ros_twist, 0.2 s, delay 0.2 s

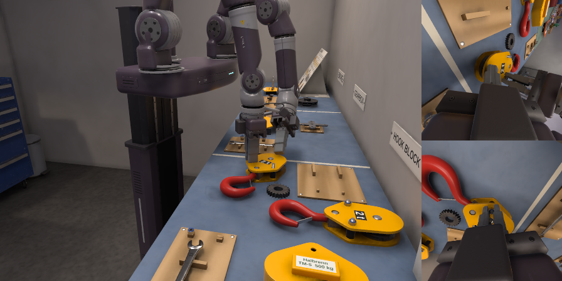R 317 -122 950, 1 -1 -100, -69 73 -1, 12. L 372 -37 952, 15 -76 -63, -19 -65 73, 0. Base. Camera 636 -892 1301, -48 81 -34, 86 50 -2

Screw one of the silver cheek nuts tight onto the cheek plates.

right_twist: {linear: {x: -0.002, y: -0.003, z: -0.001}, angular: {x: 0.01, y: 0.01, z: 0.01}}
right_gripper: {position: 0.022}
left_twist: {linear: {x: 0.000, y: 0.000, z: 0.000}, angular: {x: 0.00, y: 0.00, z: 0.00}}
left_gripper: {position: 0.000}
cmd_vel: {linear: {x: 0.000, y: 0.000}, angular: {z: 0.00}}
